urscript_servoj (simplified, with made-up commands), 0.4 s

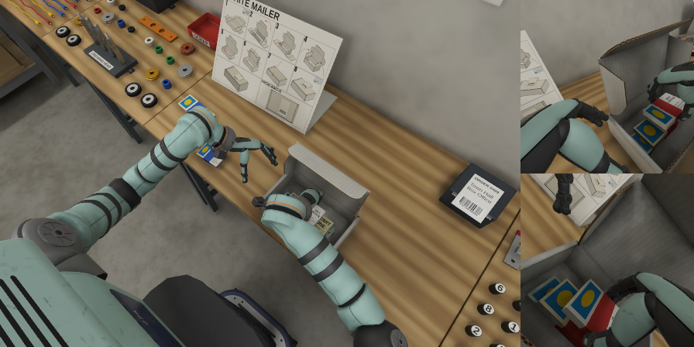R joints 56 21 -55 104 63 -125 118, 472 -3 925, -1 -1 -100, 100 -7 -1, 50, tips 13 10 104, 18 72 106, 4 73 105. L joints 30 32 -9 111 90 -102 65, 472 145 975, -22 -49 -84, -96 26 10, 81, tips 13 8 104, 18 -86 105, 3 -86 105. Torso joints 283. Base. Camera 213 -143 1678, 32 35 -88, 63 -77 -8
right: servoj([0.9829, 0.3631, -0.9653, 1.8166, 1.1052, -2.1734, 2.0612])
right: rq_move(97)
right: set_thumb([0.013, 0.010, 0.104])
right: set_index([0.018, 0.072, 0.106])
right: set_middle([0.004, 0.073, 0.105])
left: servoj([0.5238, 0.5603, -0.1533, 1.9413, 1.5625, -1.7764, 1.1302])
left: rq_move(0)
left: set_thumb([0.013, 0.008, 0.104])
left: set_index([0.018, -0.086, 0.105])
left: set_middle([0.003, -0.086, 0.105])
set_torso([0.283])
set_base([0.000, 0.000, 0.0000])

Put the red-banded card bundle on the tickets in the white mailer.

right: servoj([0.9477, 0.3680, -1.0202, 1.7553, 0.9744, -2.0138, 1.9940])
right: rq_move(143)
right: set_thumb([0.014, 0.027, 0.101])
right: set_index([0.018, 0.062, 0.104])
right: set_middle([0.004, 0.067, 0.104])
left: servoj([0.5862, 0.5255, -0.0517, 1.6533, 1.8422, -1.7214, 0.9088])
left: set_thumb([0.013, 0.008, 0.105])
left: set_index([0.018, -0.085, 0.105])
set_base([0.000, 0.000, 0.0001])
